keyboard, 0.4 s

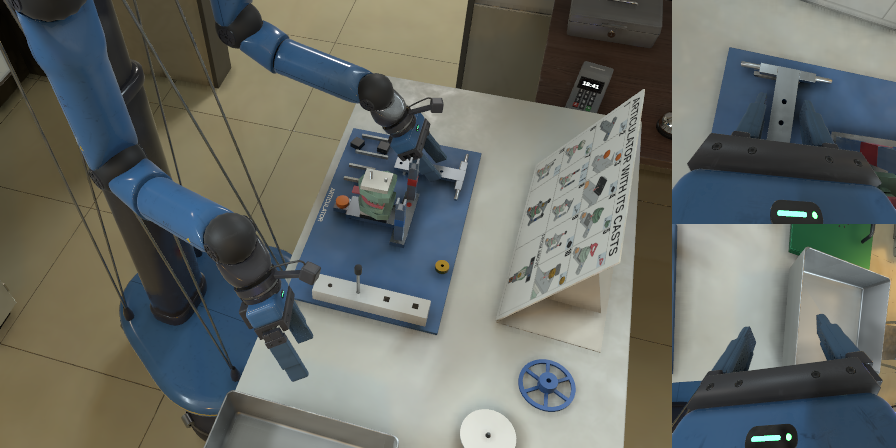R -79 995 530, 41 82 -40, -3 -42 -91, 86. L 190 1119 1041, 60 78 -18, -29 0 -96, 48. Base. Camera 1157, -2 78 62, 100 2 0

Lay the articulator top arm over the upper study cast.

L> f2 x24
